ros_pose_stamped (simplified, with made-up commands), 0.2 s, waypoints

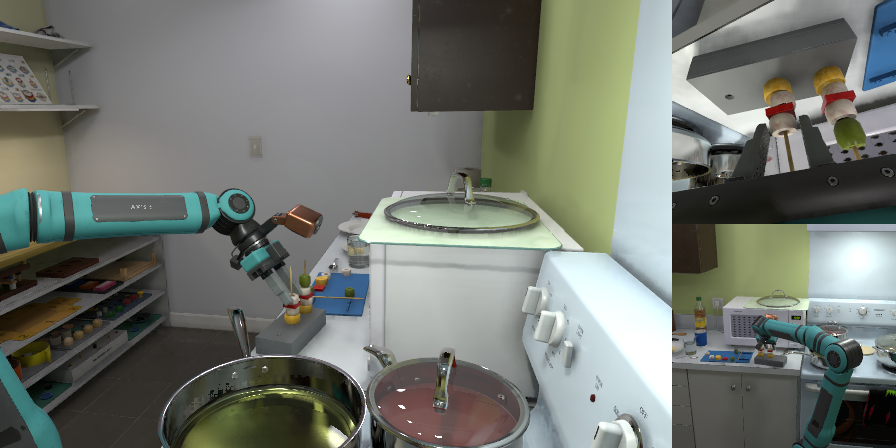R 495 195 101, 58 -19 -79, 31 95 0, 35. Base. Camera 642 -783 491, -5 97 -23, 100 5 -2
pose: {position: {x: 0.4947, y: 0.1946, z: 0.1010}, orientation: {x: 0.150, y: 0.933, z: -0.052, w: 0.321}}
gripper: {position: 0.0353}
base: {forward: 0.0000, left: 0.0000, turn_left: 0.000}

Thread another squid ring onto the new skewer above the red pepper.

pose: {position: {x: 0.4944, y: 0.1942, z: 0.1019}, orientation: {x: 0.151, y: 0.934, z: -0.052, w: 0.321}}
gripper: {position: 0.0352}
base: {forward: 0.0001, left: 0.0002, turn_left: 0.000}
